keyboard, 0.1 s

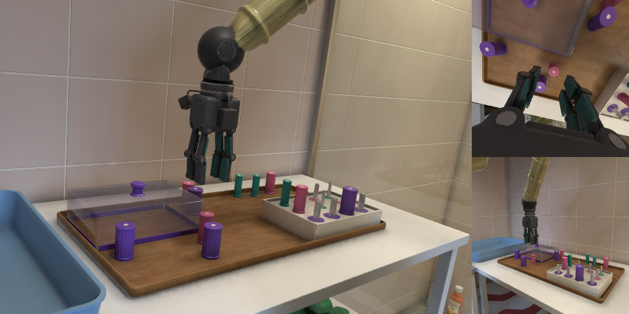R -29 215 834, 0 100 1, 78 0 63, 46. Camera 372, 2 21 98, 99 -11 0

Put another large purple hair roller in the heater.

> a20 f1 s14
